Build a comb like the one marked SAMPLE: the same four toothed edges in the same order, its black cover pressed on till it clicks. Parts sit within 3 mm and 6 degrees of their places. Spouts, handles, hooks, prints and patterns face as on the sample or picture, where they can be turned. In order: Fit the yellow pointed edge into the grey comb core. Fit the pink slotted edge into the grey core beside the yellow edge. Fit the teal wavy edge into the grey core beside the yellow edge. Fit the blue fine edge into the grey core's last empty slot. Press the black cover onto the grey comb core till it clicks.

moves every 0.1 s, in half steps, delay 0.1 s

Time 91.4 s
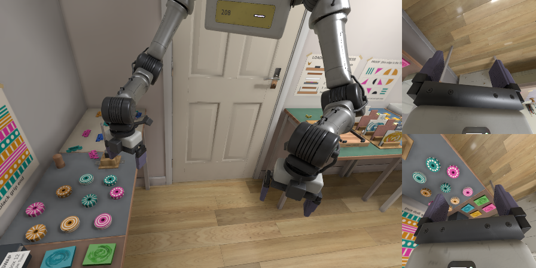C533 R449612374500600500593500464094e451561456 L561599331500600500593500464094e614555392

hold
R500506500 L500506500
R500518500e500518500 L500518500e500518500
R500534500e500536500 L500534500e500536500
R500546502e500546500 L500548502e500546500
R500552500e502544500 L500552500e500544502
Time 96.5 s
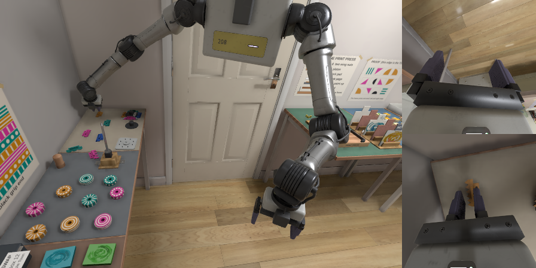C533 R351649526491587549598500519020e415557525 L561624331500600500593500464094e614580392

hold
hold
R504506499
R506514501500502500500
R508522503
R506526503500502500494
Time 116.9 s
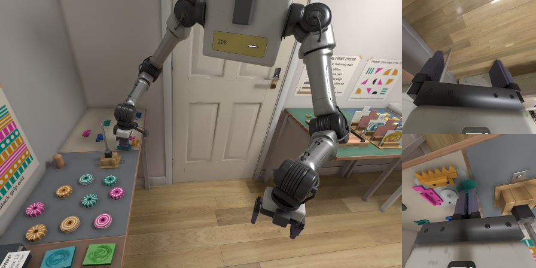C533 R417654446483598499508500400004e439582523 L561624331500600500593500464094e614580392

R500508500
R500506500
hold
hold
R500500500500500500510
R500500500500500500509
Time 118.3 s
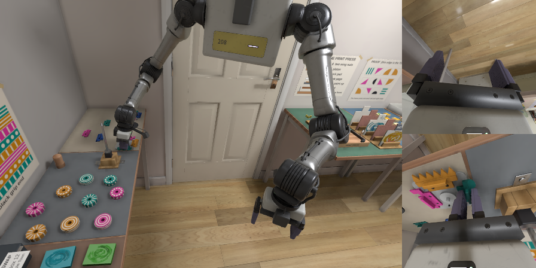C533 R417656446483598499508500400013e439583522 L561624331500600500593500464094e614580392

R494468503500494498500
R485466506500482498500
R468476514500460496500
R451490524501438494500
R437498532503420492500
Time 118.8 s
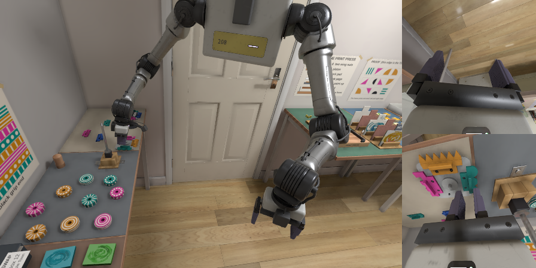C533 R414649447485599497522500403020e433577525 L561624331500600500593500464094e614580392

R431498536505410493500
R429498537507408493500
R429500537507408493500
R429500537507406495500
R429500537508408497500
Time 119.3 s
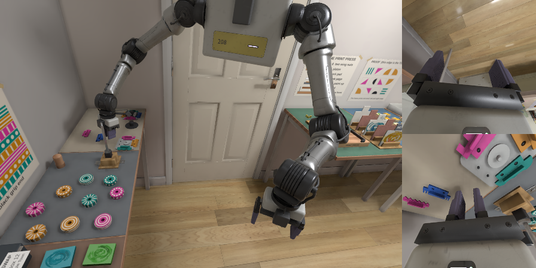C533 R396649457496600494585500448020e417559526 L560624331500600500593500464094e614580392

R435500534508416499500
R446502529508428499500
R463508522506448501500
R476512513504466500500
R489512507502484500500
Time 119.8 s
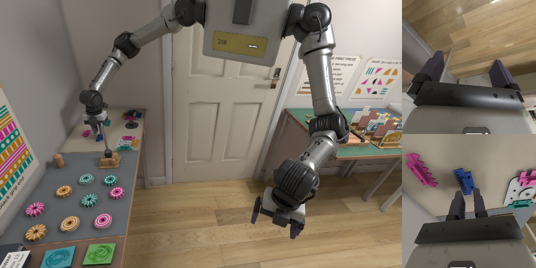C533 R380649465500600499599500514020e411553522 L560624331500600500593500464094e614580392

R496510501500494500500
hold
hold
hold
hold
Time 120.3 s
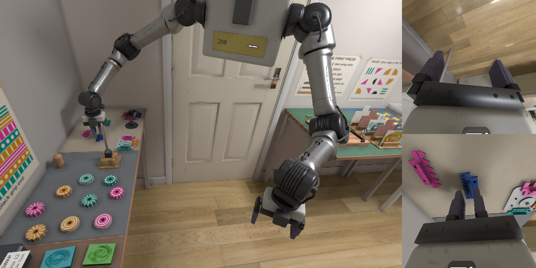C533 R379651465500600500598500522020e412555521 L560624331500600500593500464094e614580392

R502506502500502500500
R504514502
R506522503500502500500
R504526500500502500494
R502522500
R500514500
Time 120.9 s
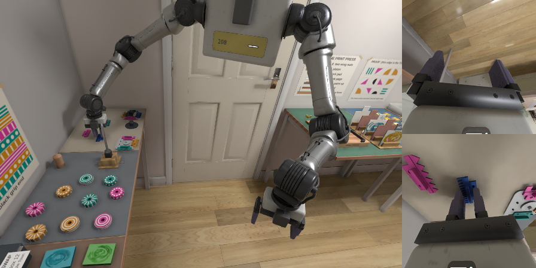C533 R380655466500600500598500520020e413558520 L561624331500600500593500464094e614580392

R498506500
hold
hold
R500500500500500500486
hold
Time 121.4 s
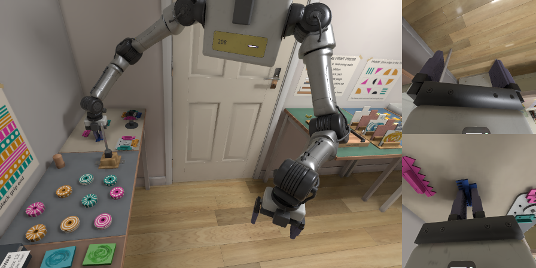C533 R380657466500600500598500520014e414559519 L561624331500600500593500464094e614580392

hold
hold
hold
hold
R500488500
R502476500
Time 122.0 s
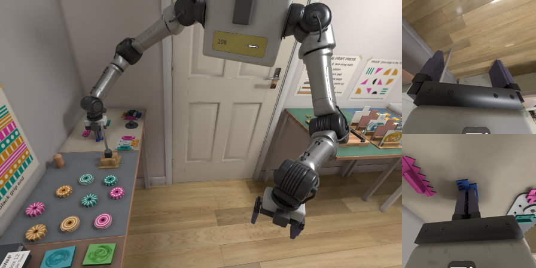C533 R380657466500600500598500520004e414559519 L561624331500600500593500464094e614580392

R508464497
R521458491500502500500
R551468480500506500500
R576484469500510500500
R591498465500512500500
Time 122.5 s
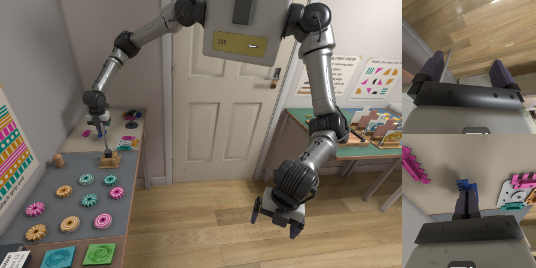C533 R387648463499600500598501517004e411553523 L560624331500600500593500464094e614580392

R589506465500512500500
R570512473500510498500
R549518480500506498500
R524516489
R509510495
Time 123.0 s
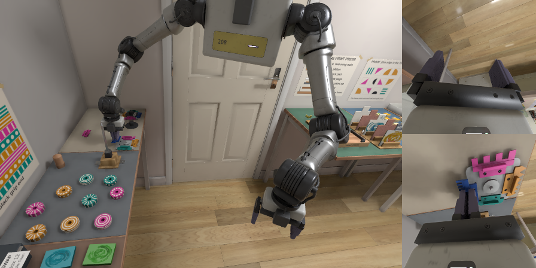C533 R406651456500600500600500509004e415558523 L561624331500600500593500464094e614580392

R500504500
hold
hold
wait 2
R500504500
R500510498500502500500
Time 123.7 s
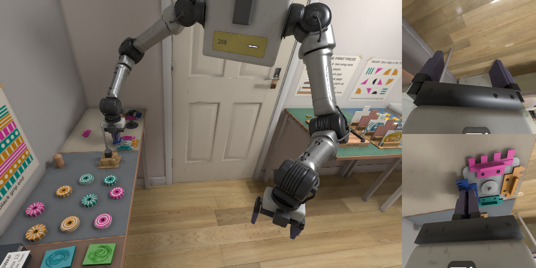C533 R406652456500600500600500509004e416560522 L560624331500600500593500464094e614580392

R502512498
R502512500
R500512500
R498510500
R500508500
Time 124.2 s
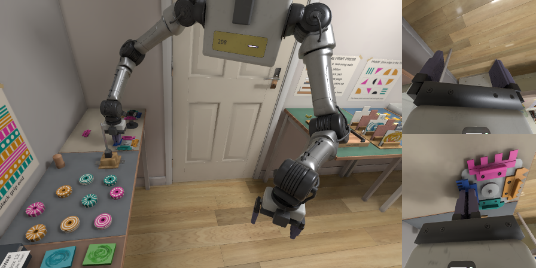C533 R406655456500600500600500508004e417562521 L560624331500600500593500464094e614580392

R500506500
R500504500
hold
hold
R500500500
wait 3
R500500500500500500510
R500500500500500500509
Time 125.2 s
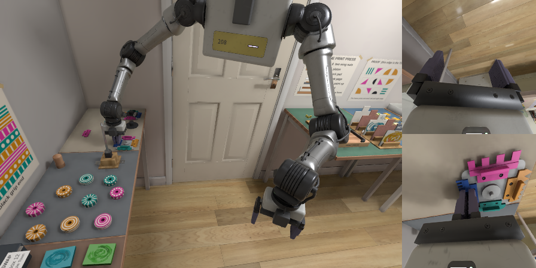C533 R406656456500600500600500508004e417562521 L561624331500600500593500464094e614580392

hold
hold
hold
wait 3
R500490500500500500533
R500478502
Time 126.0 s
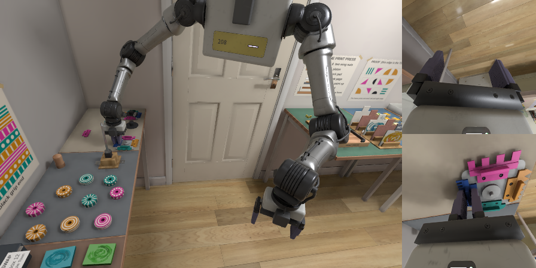C533 R406656456500600500600500508013e417562521 L561624331500600500593500464094e614580392

R501466510
R503464527
R506474563
R508486598500498500500
R513496625
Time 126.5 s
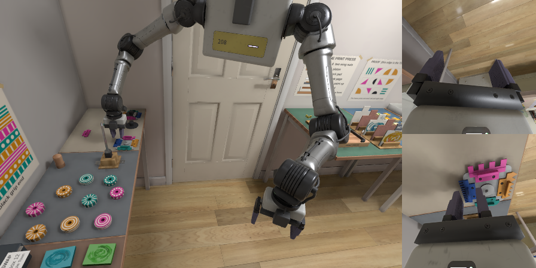C533 R407649465500600500600500509038e412549530 L561624331500600500593500464094e614580392

R514500633500498500500
R513500625
R511500606
R509500576
R506500549
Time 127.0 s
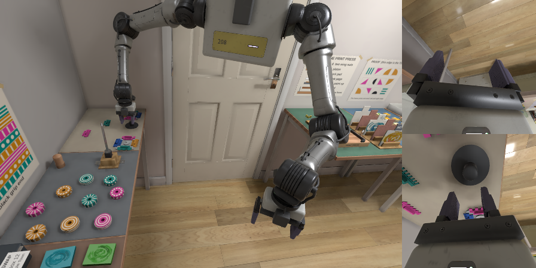C533 R409648494500600500600500510046e408532536 L560624331500600500593500464094e614580392

R503500525
hold
R500500502500498500500
hold
hold
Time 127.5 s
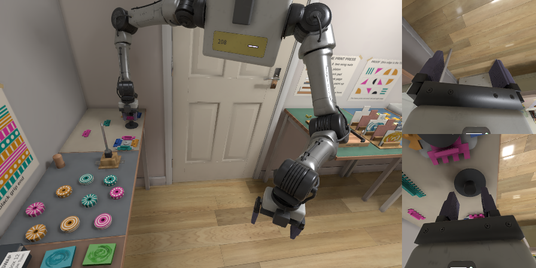C533 R410648501500600500599500510046e407528536 L561624331500600500593500464094e614580392

hold
hold
R502510500
R502522500
R504534499
R502540496500500500494
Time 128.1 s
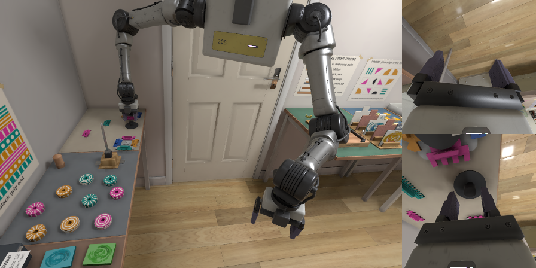C533 R410651501500600500599500511046e410533538 L561624331500600500593500464094e614580392

R502534498
R500524500
R498512500
R500504500
hold
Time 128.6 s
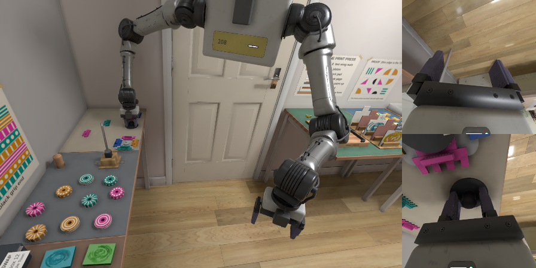C533 R411658501500600500599500511040e413540539 L560624331500600500593500464094e614580392

R500498500500500500460
hold
R500500500
hold
hold
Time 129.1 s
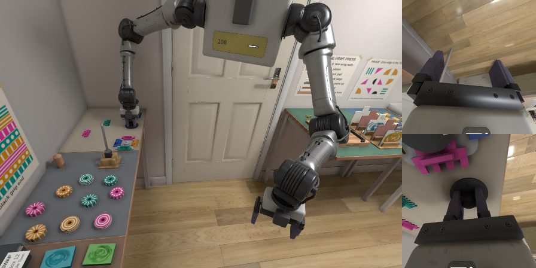C533 R411658501500600500599500511026e413539539 L560624331500600500593500464094e614580392

hold
R500488500
R500476498
R499462490
R503456476
R507466442
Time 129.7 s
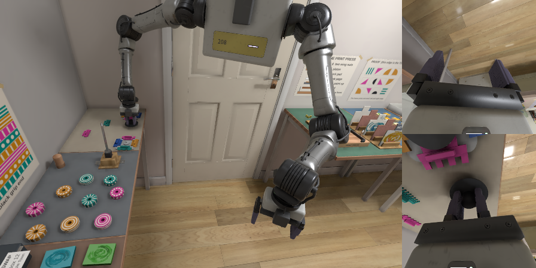C533 R411653500500600500599500511026e410535538 L561624331500600500593500464094e614580392

R511482411
R514494385
R518498375
R517502379
R513504393
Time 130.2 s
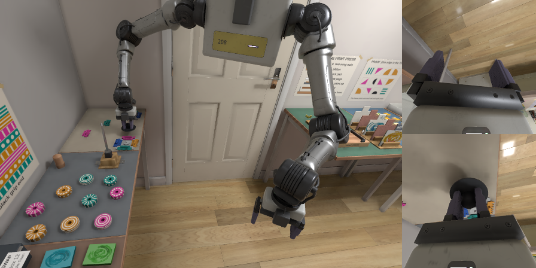C533 R415648473500600500599500511026e413549532 L560624331500600500593500464094e614580392

R510510419
R507514446
R503514474
R501510490
hold
